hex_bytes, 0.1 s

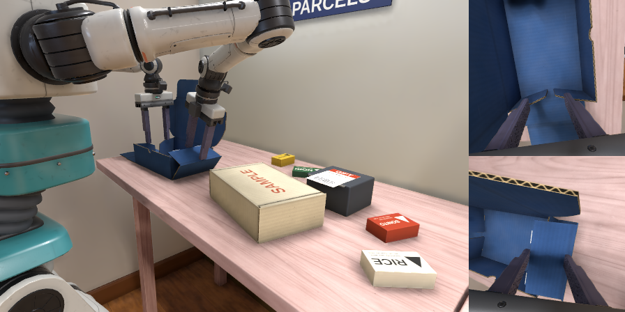R -118 225 883, -23 94 25, 65 34 -68, 65. L -283 227 1058, 1 100 2, -71 2 -70, 66. Base. Camera 1110, 0 27 96, 100 -1 0

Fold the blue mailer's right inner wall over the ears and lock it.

8067C183E71780280C80E8008008008008008007BE800800800
